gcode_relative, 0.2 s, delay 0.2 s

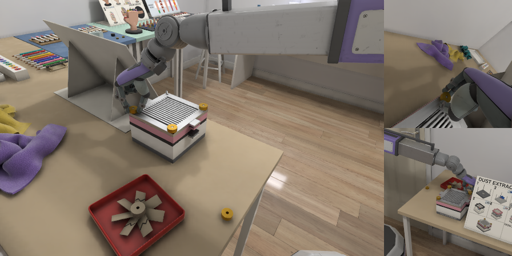R 808 114 876, -1 0 -100, 90 43 -1, 16, tips 15 31 121, 24 62 123, 6 63 123, -8 29 72, -16 31 63. Base. Camera 391 517 1216, 40 -71 -58, -85 -52 5

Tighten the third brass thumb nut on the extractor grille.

G91 G1 X0.0 Y0.0 Z0.0 A0.1 B0.3 C-7.7 S1.1
M100 (ring) 0.2 -0.9 -2.8
M100 (little) -0.5 0.6 -1.0
